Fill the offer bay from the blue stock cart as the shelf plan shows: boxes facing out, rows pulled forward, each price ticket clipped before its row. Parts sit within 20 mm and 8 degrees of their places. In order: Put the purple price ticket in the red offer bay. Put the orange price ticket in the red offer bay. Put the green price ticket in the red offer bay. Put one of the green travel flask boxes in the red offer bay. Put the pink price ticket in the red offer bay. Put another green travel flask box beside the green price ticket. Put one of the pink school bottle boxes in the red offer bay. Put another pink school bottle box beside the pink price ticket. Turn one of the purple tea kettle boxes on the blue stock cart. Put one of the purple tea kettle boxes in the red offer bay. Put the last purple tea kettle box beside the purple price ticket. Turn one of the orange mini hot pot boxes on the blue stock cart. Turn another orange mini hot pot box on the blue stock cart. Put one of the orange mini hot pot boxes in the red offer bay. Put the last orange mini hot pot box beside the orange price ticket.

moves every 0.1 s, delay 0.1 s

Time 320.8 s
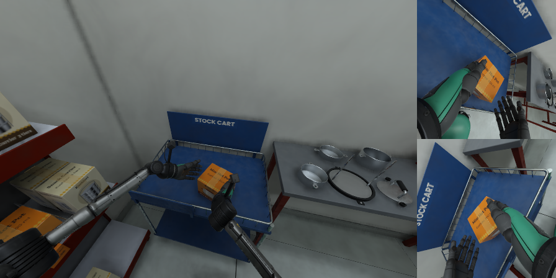C538 R507629339449532580577559526029t555604574i527644597m505653602r483645597l460623585e564611230 L495629348593532480503442419029t556396574i526357597m505346601r483355598l460377585e408590264 E500536

hold
hold
R501507508500501500500 L501507509500501500500
R502515516 L503514516499502501500
R504521520499501500500 L507520518
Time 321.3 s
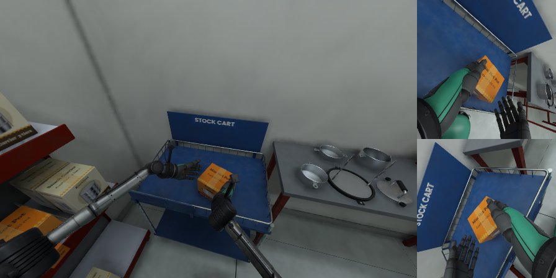C538 R508630340449532580577558526029t555604574i527644597m505653602r483645597l460623585e563611230 L495630349592532480503442419029t556396574i526357597m505346601r483355598l460377585e409590265 E500536

R507524517 L510523515
R508525514e502499510 L511525513
R509524512e503499510 L510523512
R508521511e502499509 L509520510
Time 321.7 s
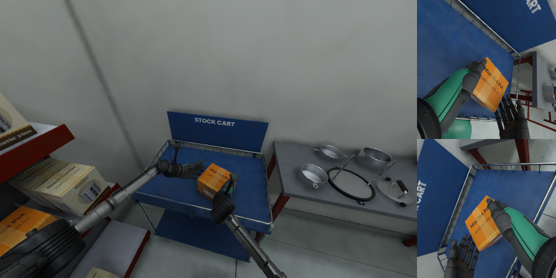C538 R510639347450533580577559525029t555604574i527644597m505653602r483645597l460623585e562611234 L498639355592532478501441419029t556396574i526357597m505346601r483355598l460377585e419592270 E500536

R506517510 L508517508
R500510508 L507509503
R495503506 L506503499
R493499505i500501499 L507500495
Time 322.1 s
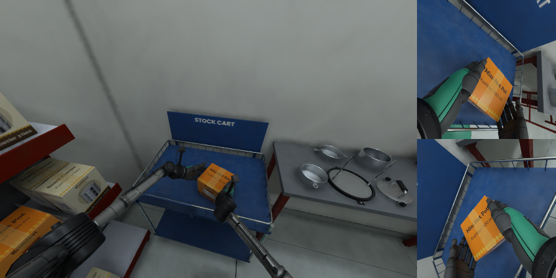C538 R512646351450533580577559524030t555604574i527644597m505654602r483645597l460623585e562611237 L501646359592532478502441419029t556396574i526357597m505346601r483355598l460377585e427592273 E500536

R492499505i500501499 L507500494m500501501
R490499506l500499500 L509500493l501500500
R489498506i500499501m499498503r500498503l500499501 L510500493i500502503
Rm499497504l500497503 L509500493m499503504l500501500
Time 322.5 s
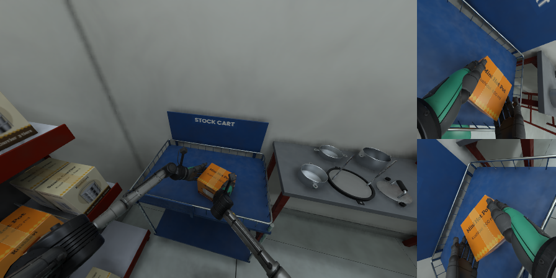C538 R510647353451535580578558523032t555604574i527646593m505656599r483647595l460625582e560610240 L503646358592534480503442419031t556396574i526354594m505345599r483353595l460376584e426593272 E500536

Rr500496505l500498502 Li501504505r499503503l500502501
Ri500496504m500496504r500494507l500497504 Li501504504m499504505l500501501
Ri500495505m500496505 Li501504505l500502502
Ri500494506m499495506r500494507l500496505 Li501505506m500504505r500503503l500501500
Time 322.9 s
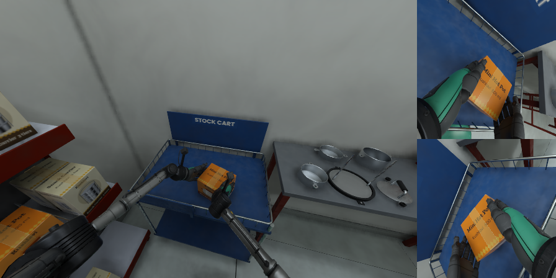C538 R510647353452536580579557522033t555604574i527647592m504657598r482648594l460626581e559610240 L503646357592535480505442418031t556396574i527354594m504344599r482353595l460376584e425593272 E500536

Ri500496505m499494507l500496505 Lm500505505r500504504l501502502
R494498502i500495506r500493508l500495506 L507499495i501506506m500505506l500501500
Rm500493507 L507499496i501506507l501502501
R494497501i500495506m500493508r500493508l500495506 L506499496i501506507m500505506r500504504l500500498
